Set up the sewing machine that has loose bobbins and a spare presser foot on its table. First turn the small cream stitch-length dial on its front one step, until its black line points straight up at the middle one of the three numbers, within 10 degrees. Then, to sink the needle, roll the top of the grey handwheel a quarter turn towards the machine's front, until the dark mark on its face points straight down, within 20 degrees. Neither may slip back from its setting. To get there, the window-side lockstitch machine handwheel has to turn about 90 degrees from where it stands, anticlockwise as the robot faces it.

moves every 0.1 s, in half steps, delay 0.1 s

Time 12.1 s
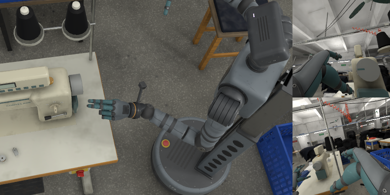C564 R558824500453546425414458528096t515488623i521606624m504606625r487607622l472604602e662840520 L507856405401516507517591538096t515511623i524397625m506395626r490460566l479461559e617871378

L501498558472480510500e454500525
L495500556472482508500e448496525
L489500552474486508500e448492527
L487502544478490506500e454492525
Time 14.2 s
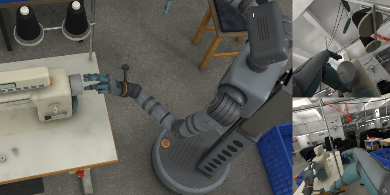C564 R558824500453546425414458528096t515488623i521606624m504606625r487607622l472604602e662840520 L498856424402502481501600506091t515505624i523401626m506397626r490460566l479461559e593868387

L476498492t500495500i500497498m500504500
L484498494t500495500i500494498m500504500
L490500494t499499500i500492498m500505500
L496500496500500500500m500505500
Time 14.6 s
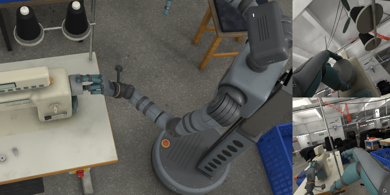C564 R559824500453546425414458528096t515488623i521606624m504606625r487607622l472604602e662840520 L492856423402502482501600506082t516500624i523403627m506402625r490460566l479461559e589866388

Lm500505499
Lm500505500
Lm500505500
Lm500505500
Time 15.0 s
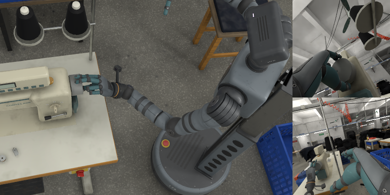C564 R558824500453546425414458528096t515488623i521606624m504606625r487607622l472604602e662840520 L491856422402502482501600506083t515500624i523397625m506409625r490460566l479461559e588866388

Lt500492501i500503501m500503500
L502500498508500502500t501476500i500510503m500510499r500500498l500499498
L502500498516500504500t502462497i499517504m500516498r500500497l501500497
L502498498526500506500t502461495i499517503m500520497l501500497
L502498498534500508500t502462494m500521497r500500497l501499498
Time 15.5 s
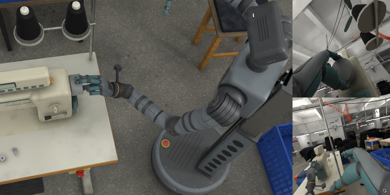C564 R558824500453546425414458528096t515488623i521606624m504606625r487607622l472604602e662840520 L491856422402502482500599512075t515496625i523403627m506409625r490460564l479461558e588866390

L500498498536500511500t502462494i499512502r500500497l500500498
L500498498536500511500l500500498
L502498496538500509500r500500497l500500498
L502498496538500509500
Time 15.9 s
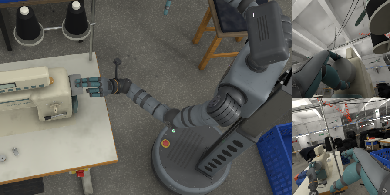C564 R558824500453546425414458528096t515488623i521606624m504606625r487607622l472604602e662840520 L491856423402500482493593537075t515496625i523404627m506409625r490460561l479460555e586864397

L500498496536498511500r500499497l500499498
L500498498536498510500
L502498498538500509500
L502500496536500508500r499499498l500499499e482480522
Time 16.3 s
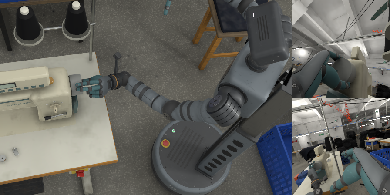C564 R558824500453546425414458528096t515488623i521606624m504606625r487607622l472604602e662840520 L491856423402498482487578561075t514496625i523404627m506409625r490459558l479460552e584860405

L502500496536500511500
L500500496536500509500e478478516
L502500498538500509500
L502500496536500509500r500498499l500500499e478480512
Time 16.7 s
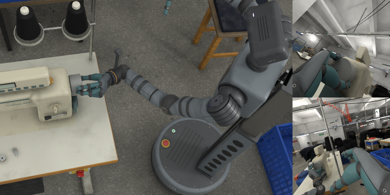C564 R558824500453546425414458528096t515488623i521606624m504606625r487607622l472604602e662840520 L491856423402497482483557581075t515496625i524404627m506409625r490458556l478459551e581857408

L500500496536500509500
L502500496536500509500e484486512
L502500498538498509500
L500498498536500509500
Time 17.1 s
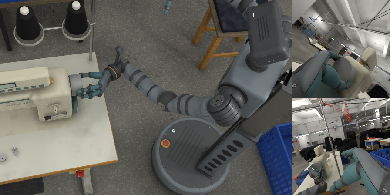C564 R559824500453546425414458528096t515488623i521606624m504606625r487607622l472604602e662840520 L491856422402495481480531593075t515496625i524404627m506409625r490457556l478459551e578854410

L500498496536500509500e488488506
L502500496536500509500
L502500496530500508500
L500500498522500506500
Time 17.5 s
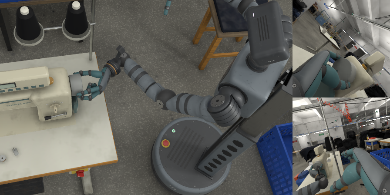C564 R558824500453546425414458528096t515488623i521606624m504606625r487607622l472604602e662840520 L491856422402494479479503598075t515496625i524404627m506409625r490457555l478459551e576852411

L502500498512500502500
L502498496504500500500
hold
hold
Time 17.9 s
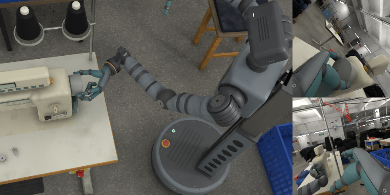C564 R558824500453546425414458528096t515488623i521606624m504606625r487607622l472604602e662840520 L491856422403494478479492597075t515496625i524404627m506409625r490457555l478459551e577852412

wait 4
Lt501480499i499506501m500511499
Lt501500500i501500500m500501500
L502498496t500501500i500499500m500499500
Lt500501500i500499500m500498500
Lt500501500m500497500
Lt500501500m500497500
Lt500510499i500497499m500490500r500502504l500501503
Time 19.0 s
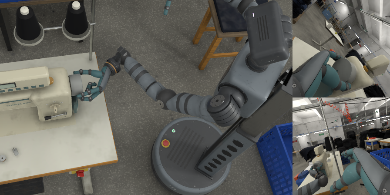C564 R558824500453546425414458528096t515488623i521606624m504606625r487607622l472604602e662840520 L491856422403494478479493597080t515500624i524402627m506407625r490457555l478459551e577853411

Li500494498
Li500491497m500493500r500502507l501502506
Lt500502500i500490497r500500504l501501503
Li500494498r500500504
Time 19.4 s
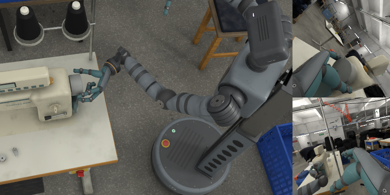C564 R558824500453546425414458528096t515488623i521606624m504606625r487607622l472604602e662840520 L491856422403494478479493597096t515509623i524399626m506398625r490459560l478460554e577853411

Li500498500r500500502l500500502
L504498496r500500502
L506500498r500500502
L514500500l501500502
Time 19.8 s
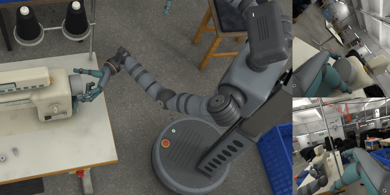C564 R558824500453546425414458528096t515488623i521606624m504606625r487607622l472604602e662840520 L491856422403494478479492597096t515509624i524394624m506397625r490459564l478461557e577853411

L526498502r500501501e504506494
L538498505502504502500i501500500r500501501e512518484
L550502507506510504500i500501500e526532476
L560502509508512506500i500502500
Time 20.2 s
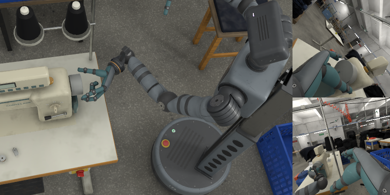C564 R558824500453546425414458528096t515488623i521606624m504606625r487607622l472604602e662840520 L496856424402494479480492598096t515509624i524395625m506397625r490459566l479461559e579855409

L564504511508514506500
L558506511508516506500
L544504509508516508500
L528502504506510506500
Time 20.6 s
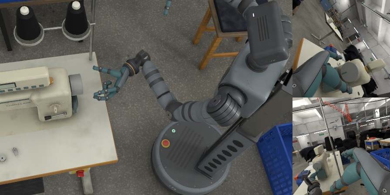C564 R559824500453546425414458528096t515488623i521606624m504606625r487607622l472604602e662840520 L510857427401491490491485599095t515509624i523401626m506397625r490460566l479461559e588863403

hold
hold
L500500498
hold
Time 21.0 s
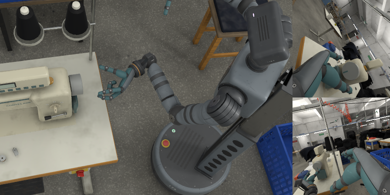C564 R558824500453546425414458528096t515488623i521606624m504606625r487607622l472604602e662840520 L513857428401488494496483598095t515509624i523402627m506397625r490460566l479461559e591865401

hold
hold
L500500498500502500500
hold
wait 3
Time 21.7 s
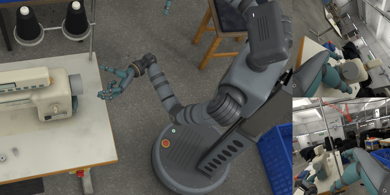C564 R558824500453546425414458528096t515488623i521606624m504606625r487607622l472604602e662840520 L513857428401488495497483598095t515509624i523402627m506397625r490460566l479461559e591865401

hold
hold
hold
hold
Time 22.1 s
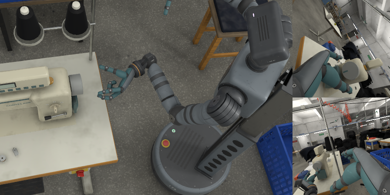C564 R558824500453546425414458528096t515488623i521606624m504606625r487607622l472604602e662840520 L513857428401488495497483598095t515509624i523402627m506397625r490460566l479461559e591865401

hold
hold
hold
hold
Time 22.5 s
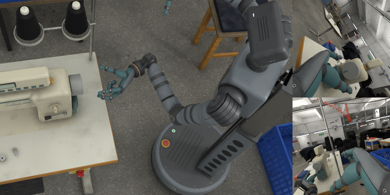C564 R558824500453546425414458528096t515488623i521606624m504606625r487607622l472604602e662840520 L513857428401488495497483598095t515509624i523402627m506397625r490460566l479461559e591865401

done
